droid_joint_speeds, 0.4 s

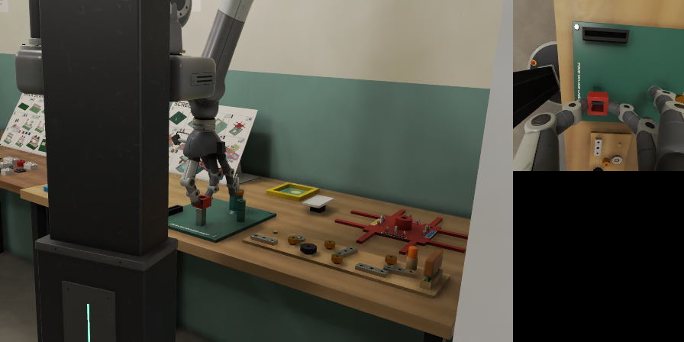R joints 15 55 16 141 48 -23 -27, 341 16 895, 1 0 -100, 97 -24 1, 30, tips 0 -29 176, 30 95 176, 0 24 178, -30 95 176. Torso joints 974. Base. Camera -848 -532 1267, 92 31 -22, 33 -94 5

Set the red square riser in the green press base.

[0.01, 0.09, 0.01, -0.04, -0.03, -0.05, 0.03, 0.90, 0.000, 0.000, 0.000, 0.000, 0.000, 0.000, 0.000, 0.000, 0.000, 0.000, 0.000, 0.000, 0.000, 0.000, 0.000, 0.000]
